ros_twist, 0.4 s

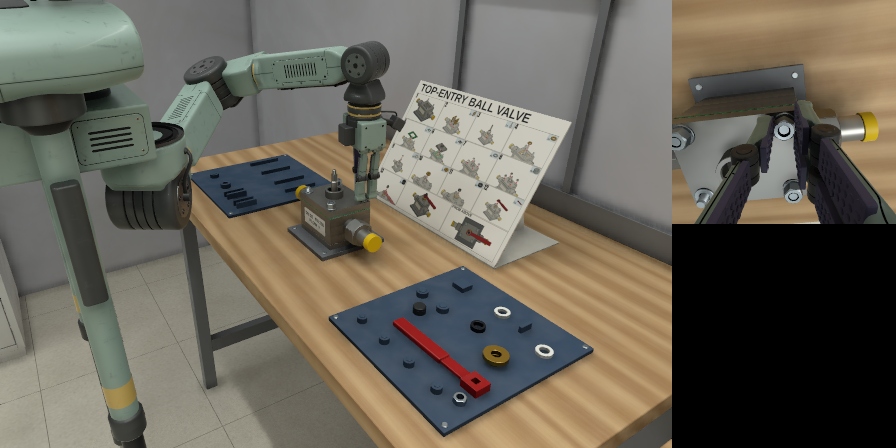R 625 -30 112, 0 0 -100, -12 -99 0, 16. Base. Camera 73 -834 534, 46 76 -46, 85 -52 0

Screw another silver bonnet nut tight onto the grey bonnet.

twist: {linear: {x: -0.001, y: -0.003, z: -0.001}, angular: {x: 0.01, y: 0.00, z: -2.18}}
gripper: {position: 0.015}
cmd_vel: {linear: {x: 0.000, y: 0.000}, angular: {z: 0.000}}
